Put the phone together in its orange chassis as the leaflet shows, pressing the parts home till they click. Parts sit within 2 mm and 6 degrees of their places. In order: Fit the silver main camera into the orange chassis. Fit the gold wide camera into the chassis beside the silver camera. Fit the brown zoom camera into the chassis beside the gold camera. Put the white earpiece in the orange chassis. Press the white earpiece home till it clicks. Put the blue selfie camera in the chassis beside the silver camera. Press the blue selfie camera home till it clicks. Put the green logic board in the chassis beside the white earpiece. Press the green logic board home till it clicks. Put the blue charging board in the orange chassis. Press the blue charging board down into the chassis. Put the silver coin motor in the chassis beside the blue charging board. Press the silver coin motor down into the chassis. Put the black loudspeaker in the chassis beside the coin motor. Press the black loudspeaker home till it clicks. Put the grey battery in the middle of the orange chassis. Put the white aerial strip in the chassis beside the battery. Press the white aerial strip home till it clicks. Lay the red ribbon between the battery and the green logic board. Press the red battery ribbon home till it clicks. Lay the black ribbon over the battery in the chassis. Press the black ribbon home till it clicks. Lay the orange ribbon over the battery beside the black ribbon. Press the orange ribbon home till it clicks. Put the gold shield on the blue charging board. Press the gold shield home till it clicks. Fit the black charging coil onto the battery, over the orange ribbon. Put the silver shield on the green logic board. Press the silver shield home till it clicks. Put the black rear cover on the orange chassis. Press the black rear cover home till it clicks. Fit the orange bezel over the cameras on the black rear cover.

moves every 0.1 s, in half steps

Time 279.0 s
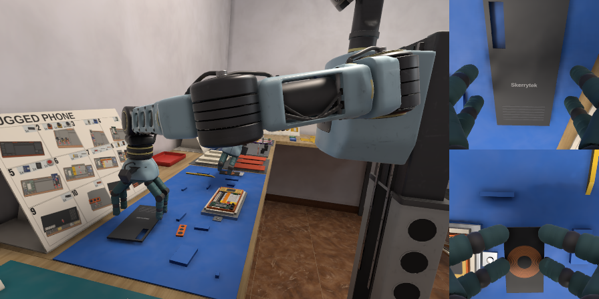C512 R505566464474597504516500599023t519480609i519520609m481522610r481478610e555491527 L453569393500600498400500509090t519553631i519447631m481447631r481553631e503503336

R491504366498510502500m500491495e397516411
R493508366498508502500e403516400
R494512375498508502500r500509495
R496516385498508502500
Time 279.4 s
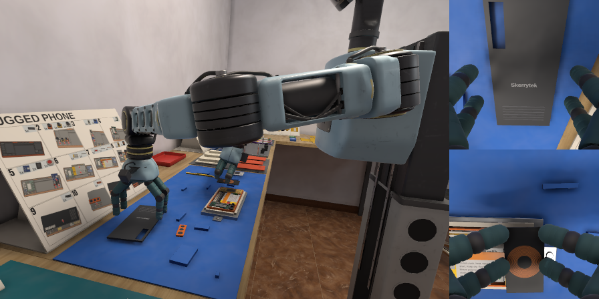C512 R504568444475597505521500598023t519480609i519520609m481522610r481478610e539493512 L453569392500600498400500509090t519553631i519447631m481447631r481553631e503503336

R498522406m500490495
R498522424500504502500m500490494
R499518451
R501510474500502500500m500489494r500510494
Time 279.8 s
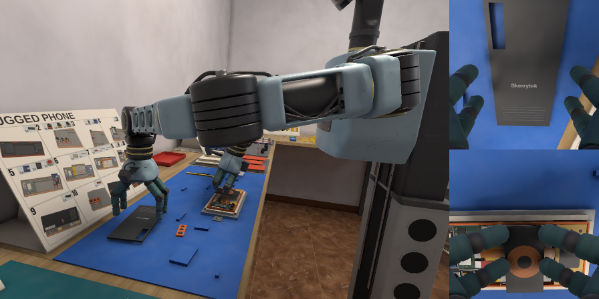C512 R503571430474596506524500597023t519480609i519520609m481522610r481478610e532497500 L453569392500600498400500509090t519553631i519447631m481447631r481553631e503503335

hold
R502500498
Rr500511494
Rm500488493
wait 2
R502502502m500487493r500512493
